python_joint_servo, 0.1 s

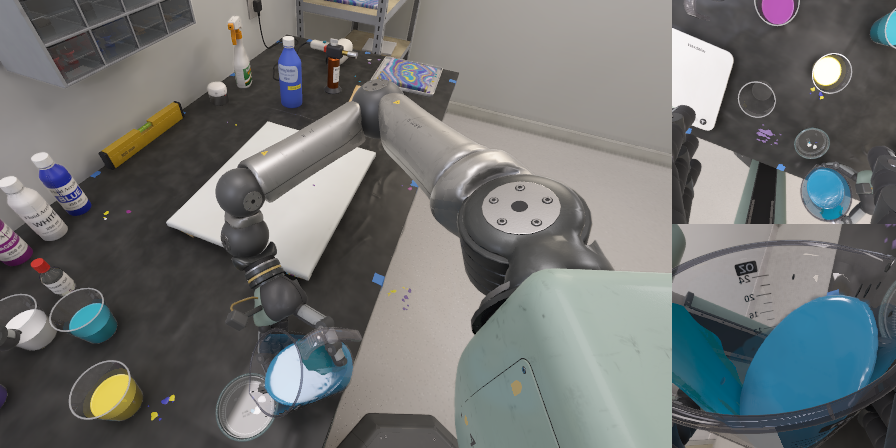R joints 66 74 -81 119 -69 50 156, 288 -192 87, -51 74 -44, 70 6 -72, 90, tips 0 -56 145, 23 54 146, 0 52 146, -23 50 146. L joints 139 -13 -128 61 -74 64 -113, 557 -57 325, 0 0 -100, 0 -100 0, 126, tips 0 76 145, 23 -74 147, 0 -74 147, -23 -74 147. Torso joints 647. Camera 274 -22 627, -3 -65 -76, -100 -2 5
right.servo_j([1.153, 1.287, -1.407, 2.073, -1.197, 0.881, 2.731])
right.gripper.move(0.090)
right.move_thumb(0.000, -0.056, 0.145)
right.move_index(0.023, 0.054, 0.146)
right.move_middle(0.000, 0.052, 0.146)
right.move_ring(-0.023, 0.050, 0.146)
left.servo_j([2.418, -0.234, -2.237, 1.061, -1.288, 1.125, -1.981])
left.gripper.move(0.126)
left.move_thumb(0.000, 0.076, 0.145)
left.move_index(0.023, -0.074, 0.147)
left.move_middle(0.000, -0.074, 0.147)
left.move_ring(-0.023, -0.074, 0.147)
torso.move(0.647)

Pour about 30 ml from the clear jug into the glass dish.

right.servo_j([1.164, 1.254, -1.413, 2.037, -1.247, 0.901, 2.757])
right.gripper.move(0.075)
right.move_thumb(0.000, -0.047, 0.146)
right.move_index(0.023, 0.050, 0.147)
right.move_middle(0.000, 0.045, 0.146)
right.move_ring(-0.023, 0.044, 0.146)
left.servo_j([2.418, -0.233, -2.236, 1.062, -1.288, 1.124, -1.980])
